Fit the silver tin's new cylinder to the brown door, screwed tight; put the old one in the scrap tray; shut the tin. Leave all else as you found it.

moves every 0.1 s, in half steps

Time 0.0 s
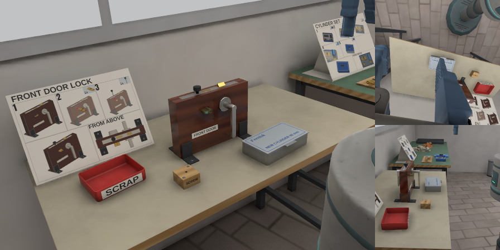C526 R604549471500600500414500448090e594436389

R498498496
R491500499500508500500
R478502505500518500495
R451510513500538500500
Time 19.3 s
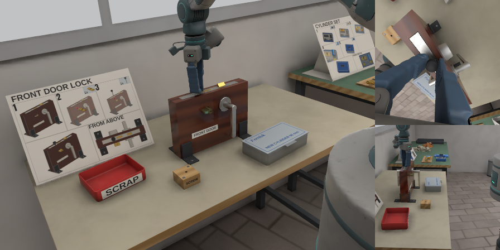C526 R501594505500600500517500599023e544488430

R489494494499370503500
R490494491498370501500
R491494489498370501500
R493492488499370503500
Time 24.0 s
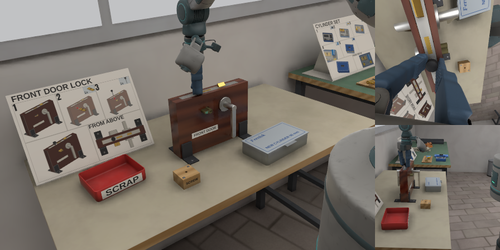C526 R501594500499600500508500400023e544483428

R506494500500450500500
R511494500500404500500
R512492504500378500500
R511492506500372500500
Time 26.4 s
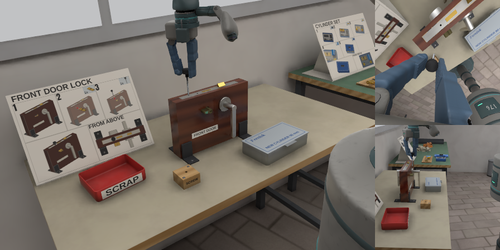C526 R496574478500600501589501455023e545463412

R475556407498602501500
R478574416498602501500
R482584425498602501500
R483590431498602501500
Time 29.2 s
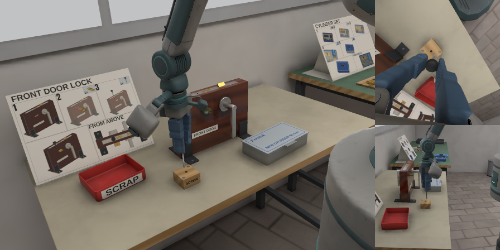C526 R486617448500600500459500409023e527476409

R511518515499502503500
R510522513
R507526506
R503526501
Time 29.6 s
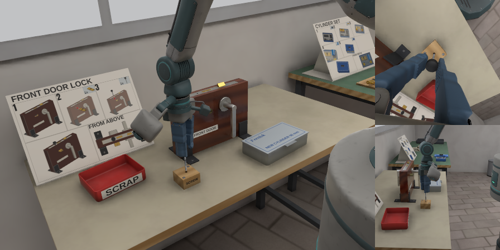C526 R487622450499600500458499409023e527480412

R502528499
R502530499
R504528498
R504522498500500500521
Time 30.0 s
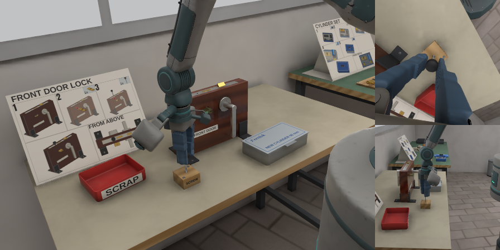C526 R487629450499600500459499409023e525485414

R502510499
hold
hold
hold
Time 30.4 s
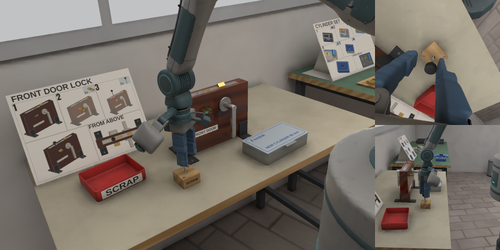C526 R487630450499600500459499409044e524486414

hold
R500484496
R500468494
R503442497
R510430503503500501500
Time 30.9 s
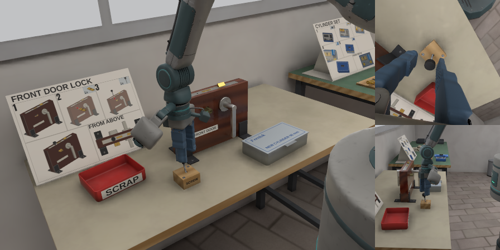C526 R487625450499600500459500409044e526482412

R521438519511508511500
R531462533519518520500
R540480544524526527500
R541488548527528528500
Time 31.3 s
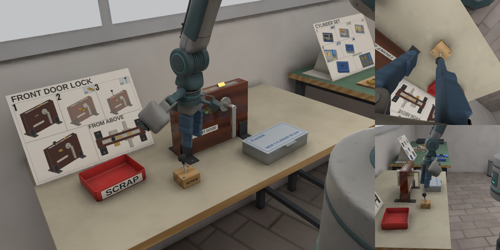C526 R492616456488599512449504414044e533472411

R545490551527530530500
R545490551528530532500
R547490550528530532500
R549490551528528532500
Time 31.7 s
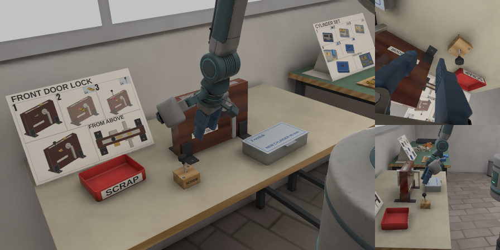C526 R501615466473590534431507428044e540469415

R549488551528528532500
R545488551526526532500
R533490554523522529500
R518492555518516523500
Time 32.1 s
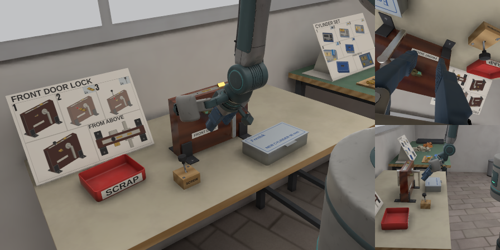C526 R510613476463575555418502442044e545472421

R503496544510508513500
R494498528504504505500
R493498514
hold
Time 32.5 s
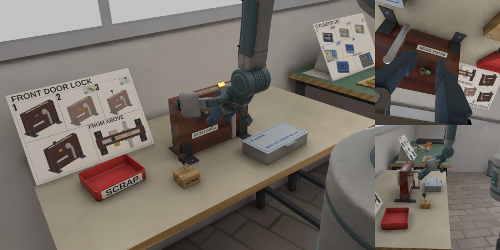C526 R510613483462571559416500446044e546476424

hold
hold
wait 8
R494498511503500501500
R488500524503500503500
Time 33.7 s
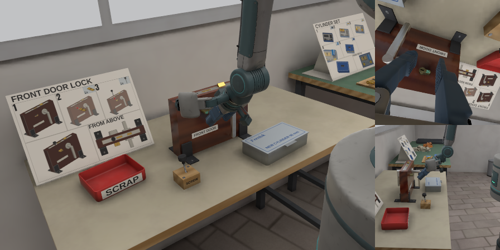C526 R509613483462571559416500446044e546476424

R482504535503502503500
R480504541503502503496
R482500535
R492496527
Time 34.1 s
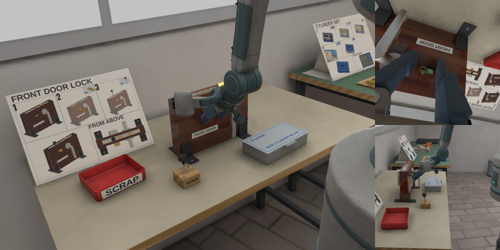C526 R505614492461569561416500446040e545480426

R499496513
hold
R499498498
R499498498500500500460
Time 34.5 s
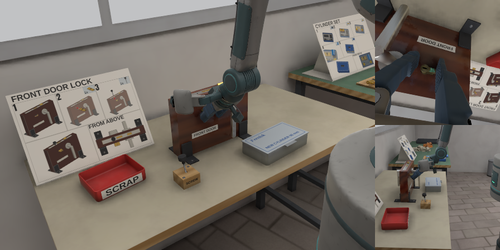C526 R505614494461568561416500446040e546480427

hold
hold
hold
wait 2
R505498491
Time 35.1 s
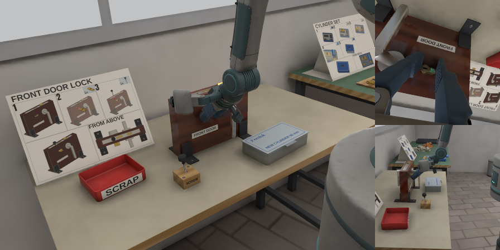C526 R505614494461568561416500446032e546480427

R509496485
R514496477
R517496473
R520496470
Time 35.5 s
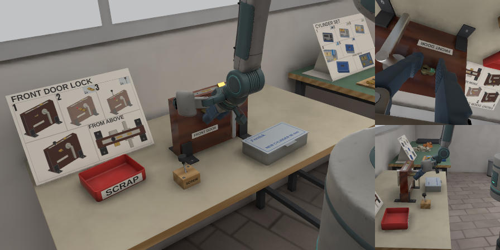C526 R508614490461569561416500446032e546479426

R521496467
R518498471
R514502477
hold
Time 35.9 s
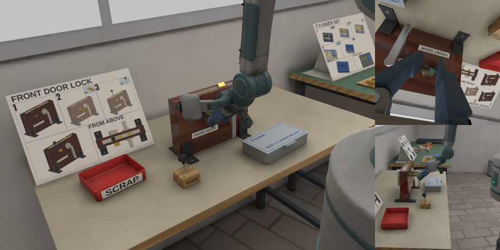C526 R511614485461569561416500446032e547478426

R504498494
R501496497
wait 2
R501496497502500499510
R501496497502500499508
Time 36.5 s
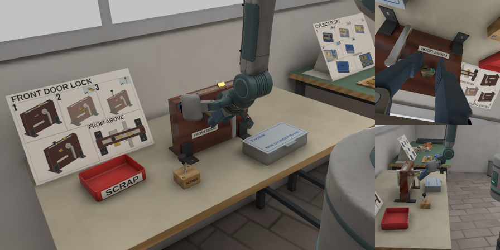C526 R511614484461569561416500447032e546478426

hold
hold
hold
hold
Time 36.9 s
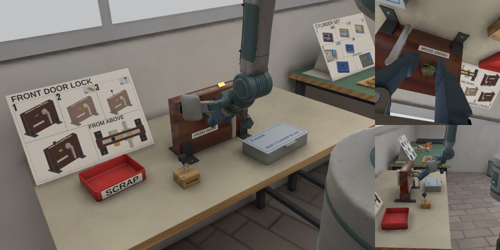C526 R511614484461568562416500446040e546478426

R500498500500500500475
R498498501
R496498502500500500504
R494498502
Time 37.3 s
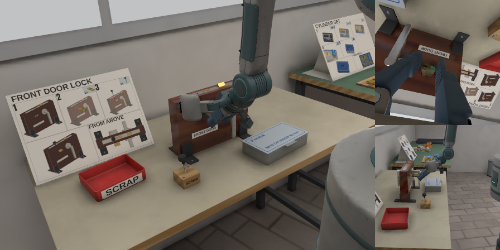C526 R510614485461568562415500447036e546478426

R492496506501500502505
R491492510
R485486521503500501500
R478480535503500503500
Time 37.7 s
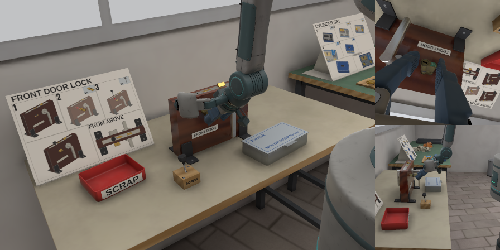C526 R508613488461567563415500447040e546478426

R477478538503500503500
R486482529503500503500
R494488518503500501500
hold
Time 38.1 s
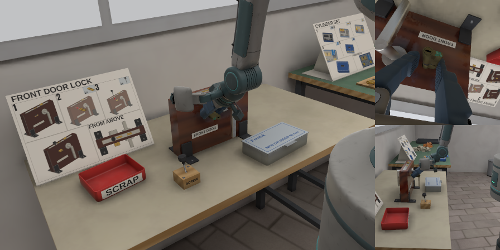C526 R505610494460566564415500447040e546478426

hold
hold
R502498499500500500460
hold
hold
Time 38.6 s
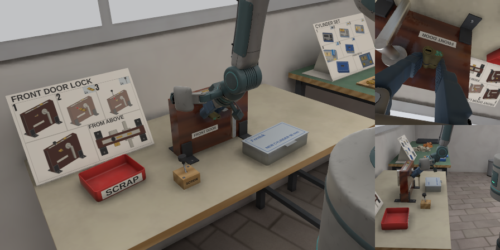C526 R505610494460566564416500446032e546478426

hold
hold
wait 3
R508498488
R515498474
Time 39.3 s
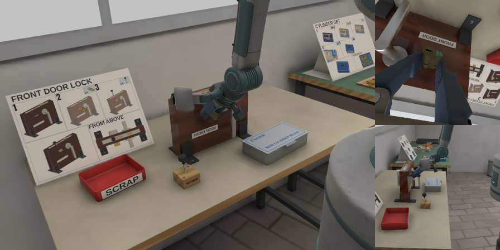C526 R506610493460566564416500447032e546478426

R526500459
R526500448
R506498437499498498500
R477494427500494494500
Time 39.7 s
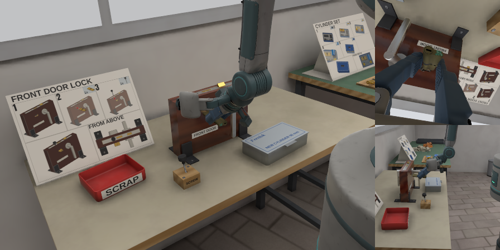C526 R508611482460566563416500446032e546476424

R438490433498490490500
R409486442498488490500
R393486451499486492500
R393490449497486493500
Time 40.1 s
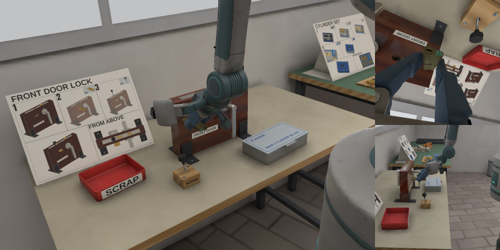C526 R490609471459570559421505439032e535473414

R394496448495488493500
R395502450496488495500
R398514451496490495500
R400522450494490496500
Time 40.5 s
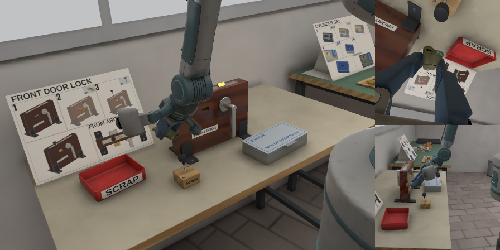C526 R468612461459574553425506434032e524475405

R400530450492490497500
R403534453491492499500
R406538455489492500500
R407538458489494500500
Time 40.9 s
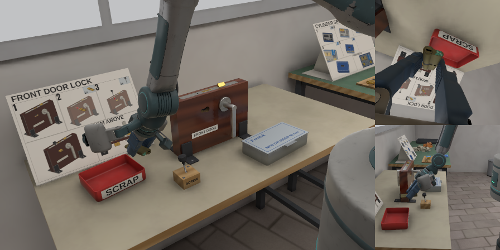C526 R448620452457578546429502429032e514484399

R421536476494496500500
R441532494496498502500
R466520507
R484508509
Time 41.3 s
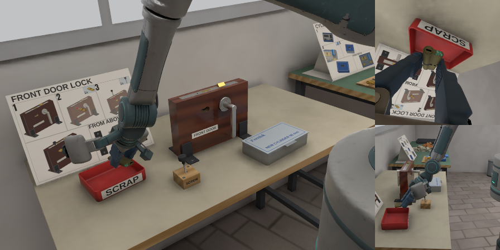C526 R436626451456579543430500428032e508493398

R498500505
R503498503
hold
hold
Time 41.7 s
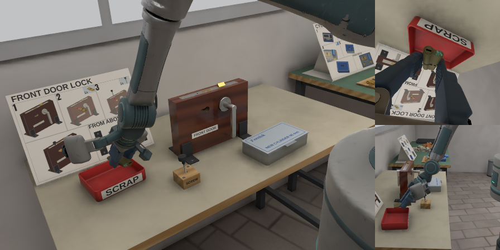C526 R436626451456579543430500428032e507494398

hold
hold
hold
R506496500
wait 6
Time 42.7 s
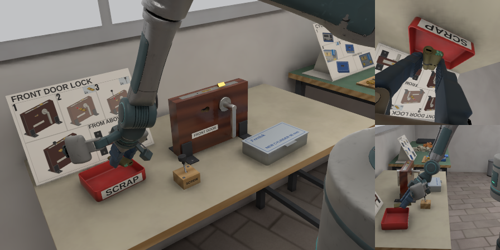C526 R436626452456579543430500428032e507494398

R498498505
R490504513
R478518524499500498500
R471530529
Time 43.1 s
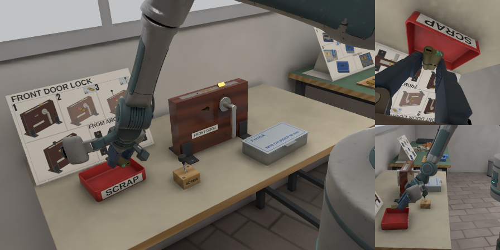C526 R434628454457579543430500429032e507498399

R477544523
R490552513
R499550503
R502540499
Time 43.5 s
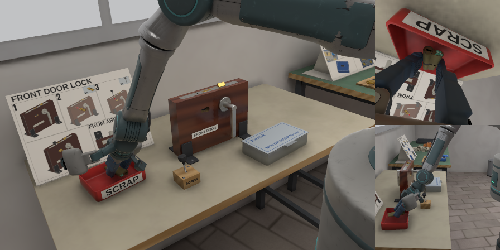C526 R430640458457580542430500428032e504509401

R504526498
R506516498498500501510
R506506500
hold
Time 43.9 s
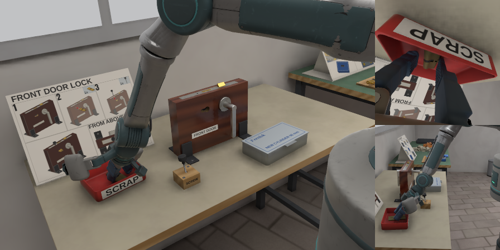C526 R430644458457580542430500429042e504514402

hold
R504498498
hold
hold
R504484498
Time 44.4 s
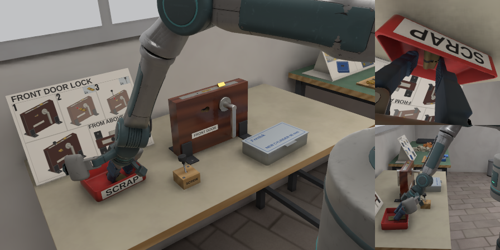C526 R430644458457580542430500428042e504514402

R504466498
R506436500
R517416499502498499497
R545408503507496495500
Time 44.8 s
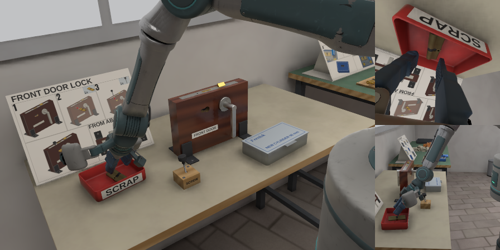C526 R430633458457580542431500428042e506504401

R575420504511494489500
R597432505514492486500
R606440506515490485500
R613448507514490486500
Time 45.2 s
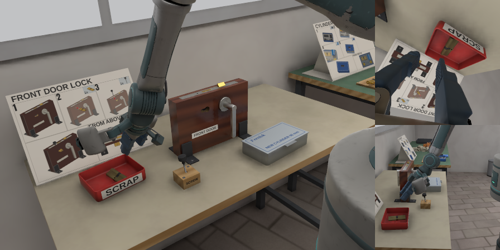C526 R447619458461579547435512425039e513486401

R613454507512492487496
R616464509511492489500
R618472508509492490500
R622484506507494491500
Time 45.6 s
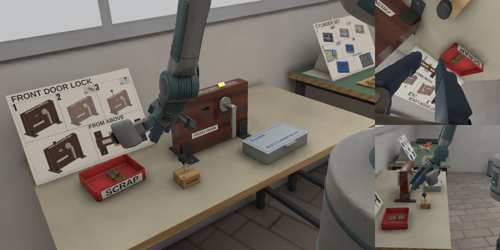C526 R470611460463578550442522422035e523474403

R620492507505494491497
R619504505503496492500
R617512506500498494500
R617516506498500494500
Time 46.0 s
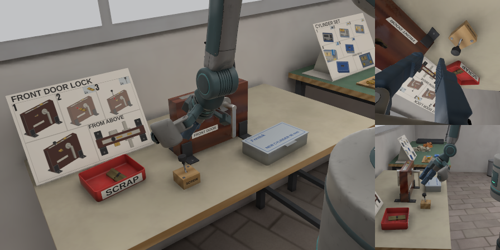C526 R493612460466579551446527421032e533470409

R617516506497500497497
R619518505496502500500
R618518503496504502500
R616518504495506504500
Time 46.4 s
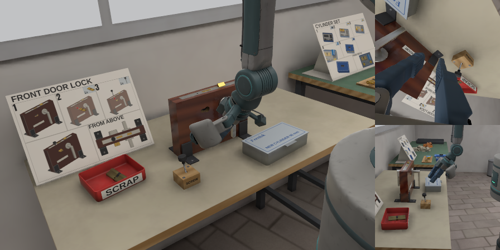C526 R517616462466581549445525420029e545470419

R614516505493508505496
R614516505492510508500
R614516505494512511500
R614518505495516513500
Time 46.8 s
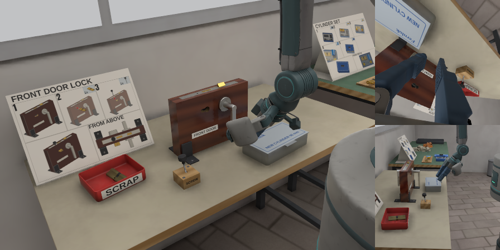C526 R540619463464581547439518423025e563473430

R614516505495516515497
R613516506498518516500
R613516506499520518500
R611516506499520520500
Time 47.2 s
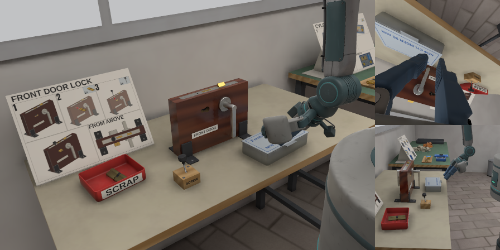C526 R563623464461578550429509430022e588479438

R609514507502520521500
R593520511503518518500
R571526516503514514497
R535526518
